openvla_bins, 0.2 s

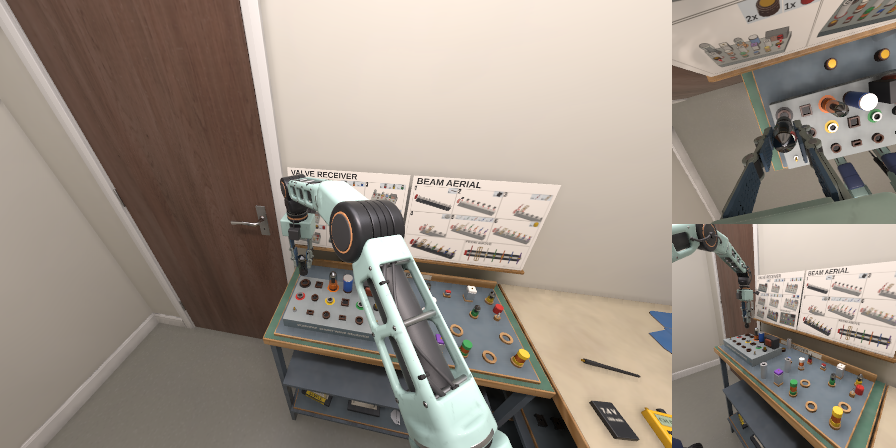R -117 130 792, 0 84 54, 98 10 -15, 34. Base. Camera 714, 0 -84 -55

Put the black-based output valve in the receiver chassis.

128 144 139 128 128 128 53 128 128 128
